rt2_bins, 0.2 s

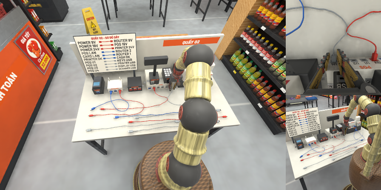R 606 -346 847, 6 -1 -100, 26 96 0, 27. Base. Camera 47 160 1734, 54 -21 -82, -36 -93 0

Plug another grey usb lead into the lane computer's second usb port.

0 122 131 134 128 128 129 203 128 128 128
